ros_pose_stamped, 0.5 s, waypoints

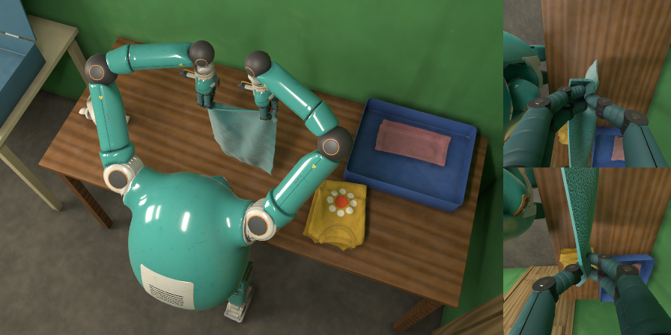R 355 -144 476, 1 -14 -99, 100 0 1, 0, tips 0 -7 146, 12 6 148, -12 5 148. L 358 63 448, 0 2 -100, 100 1 0, 0, tips 0 8 143, 12 -10 146, -12 -6 144. Base. Camera -449 -425 1775, 42 19 -89, 34 -94 -3
right_pose: {position: {x: 0.3554, y: -0.1438, z: 0.4757}, orientation: {x: 0.704, y: 0.707, z: -0.047, w: 0.052}}
right_gripper: {position: 0.0000}
right_thumb: {thumb_x: 0.0000, thumb_y: -0.0068, thumb_z: 0.1464}
right_index: {index_x: 0.0115, index_y: 0.0055, index_z: 0.1479}
right_middle: {middle_x: -0.0115, middle_y: 0.0048, middle_z: 0.1477}
left_pose: {position: {x: 0.3581, y: 0.0627, z: 0.4483}, orientation: {x: -0.705, y: -0.709, z: -0.006, w: 0.005}}
left_gripper: {position: 0.0000}
left_thumb: {thumb_x: 0.0000, thumb_y: 0.0080, thumb_z: 0.1428}
left_index: {index_x: 0.0115, index_y: -0.0098, index_z: 0.1458}
left_middle: {middle_x: -0.0115, middle_y: -0.0064, middle_z: 0.1444}
base: {forward: 0.0000, left: 0.0000, turn_left: 0.000}

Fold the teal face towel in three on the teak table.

right_pose: {position: {x: 0.3559, y: -0.1423, z: 0.4758}, orientation: {x: 0.704, y: 0.707, z: -0.047, w: 0.051}}
right_thumb: {thumb_x: 0.0000, thumb_y: 0.0201, thumb_z: 0.1303}
right_index: {index_x: 0.0115, index_y: -0.0161, index_z: 0.1365}
right_middle: {middle_x: -0.0115, middle_y: -0.0163, middle_z: 0.1365}
left_pose: {position: {x: 0.3588, y: 0.0642, z: 0.4480}, orientation: {x: -0.705, y: -0.709, z: -0.006, w: 0.005}}
left_thumb: {thumb_x: 0.0000, thumb_y: -0.0093, thumb_z: 0.1334}
left_index: {index_x: 0.0115, index_y: 0.0065, index_z: 0.1384}
left_middle: {middle_x: -0.0115, middle_y: 0.0064, middle_z: 0.1380}
base: {forward: -0.0023, left: -0.0360, turn_left: 0.000}
